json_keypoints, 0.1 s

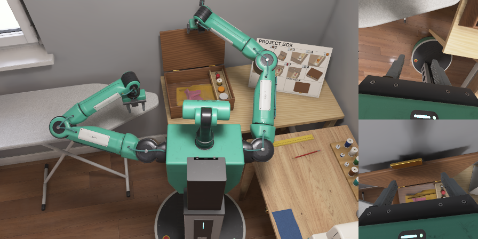R 750 18 1198, 52 9 -85, 17 -99 0, 97. L 327 330 1055, 0 0 -100, 18 -98 0, 60. Base. Camera -711 63 2430, 58 3 -82, 2 -100 -3
{"right": {"points": [687.6, 8.1, 1299.6, 740.4, 76.0, 1197.5, 759.8, -39.4, 1197.8]}, "left": {"points": [326.5, 330.4, 1174.7, 333.8, 290.7, 1054.9, 319.9, 369.0, 1054.5]}, "base": [0.0, 0.0, 0.000]}

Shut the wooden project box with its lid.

{"right": {"points": [692.3, 24.3, 1329.3, 749.5, 93.3, 1230.4, 768.8, -22.1, 1230.3]}, "left": {"points": [326.6, 330.4, 1174.6, 333.9, 290.7, 1054.8, 320.0, 369.1, 1054.4]}, "base": [0.0, 0.2, 0.000]}
